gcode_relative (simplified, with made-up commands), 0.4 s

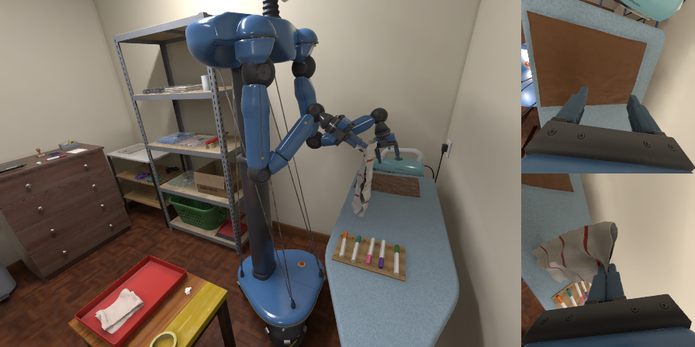R 409 -47 1179, 83 0 -56, 56 0 83, 6. L 495 287 1017, 31 0 -95, 95 0 31, 71. Base. Camera 515 -954 1476, -48 77 -41, 86 50 -8

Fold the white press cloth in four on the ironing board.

T1 G91 G1 X0.0 Y0.0 Z0.0 A0.0 B0.0 C0.0 S2.4
